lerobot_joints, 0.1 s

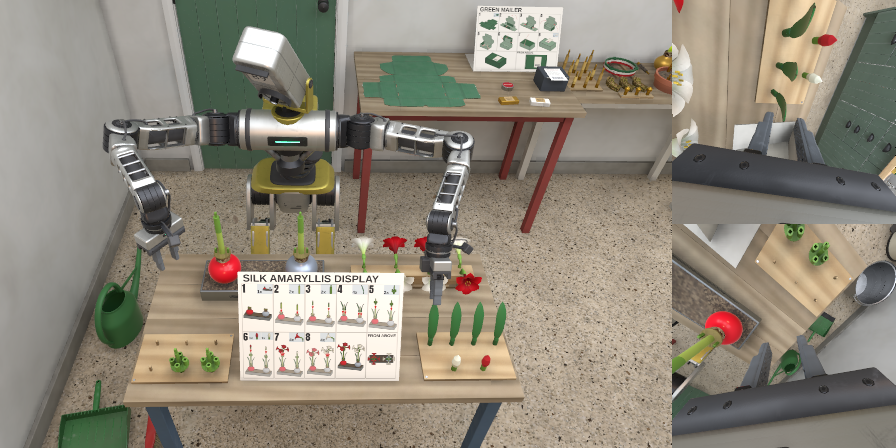R joints 117 48 -112 85 -72 90 -20, 495 -289 259, 0 0 -100, 80 -60 0, 36. L joints 102 73 -110 96 80 -55 -62, 527 414 157, 48 1 -88, 88 2 48, 30. Torso joints 335. Base. Camera 1415 104 1254, -73 3 -68, 1 100 3
{"right_j1.pos": 117.3, "right_j2.pos": 47.9, "right_j3.pos": -112.3, "right_j4.pos": 84.6, "right_j5.pos": -72.1, "right_j6.pos": 90.2, "right_j7.pos": -20.1, "right_grip.pos": 33, "left_j1.pos": 102.4, "left_j2.pos": 72.5, "left_j3.pos": -110.5, "left_j4.pos": 95.5, "left_j5.pos": 79.7, "left_j6.pos": -55.3, "left_j7.pos": -61.6, "left_grip.pos": 27, "t1.pos": 334.6, "forward.pos": 0.0, "left.pos": 0.0, "turn_left.pos": 0.0}

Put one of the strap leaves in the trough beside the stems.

{"right_j1.pos": 117.3, "right_j2.pos": 47.9, "right_j3.pos": -112.3, "right_j4.pos": 84.5, "right_j5.pos": -72.1, "right_j6.pos": 90.2, "right_j7.pos": -20.1, "right_grip.pos": 33, "left_j1.pos": 100.0, "left_j2.pos": 70.5, "left_j3.pos": -110.8, "left_j4.pos": 92.9, "left_j5.pos": 79.4, "left_j6.pos": -52.7, "left_j7.pos": -61.4, "left_grip.pos": 27, "t1.pos": 334.6, "forward.pos": -0.2, "left.pos": 0.0, "turn_left.pos": 0.0}
